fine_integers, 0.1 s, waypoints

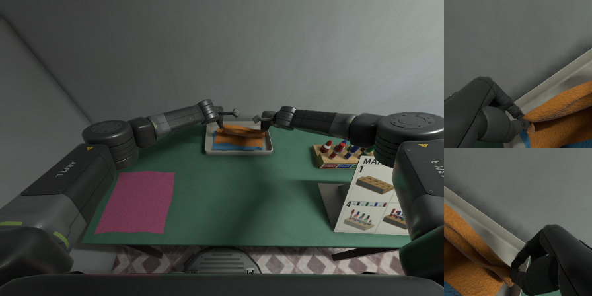R 643 -194 87, 11 7 -99, 99 5 11, 0, tips 13 40 123, 16 53 124, 7 45 63, -10 43 56, -22 42 51. L 654 6 104, 10 -12 -99, -99 8 -11, 0, tips 18 -42 125, 16 -52 126, 6 -45 63, -10 -43 56, -22 -42 51. Base. Head 0 52. Camera 69 -1 678, 61 0 -79, 0 -100 0
64251,-19410,8742,21380,22572,1979,0,1290,4036,12315,1647,5340,12447,685,4453,6312,-972,4303,5579,-2193,4164,5117,65408,648,10433,21069,-23036,2469,0,1815,-4184,12466,1644,-5227,12585,626,-4470,6257,-1002,-4319,5570,-2184,-4204,5077,0,0,0,14,9066

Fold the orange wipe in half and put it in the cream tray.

65165,-19489,10708,21081,22298,2509,0,1641,5402,11776,1845,4024,11899,682,4459,6310,-981,4326,5560,-2147,4130,5133,65937,563,12910,21113,-23108,2553,16,1723,-6094,11677,2052,-3346,11742,626,-4473,6250,-1014,-4346,5556,-2115,-4128,5147,-25,81,9,11,9066
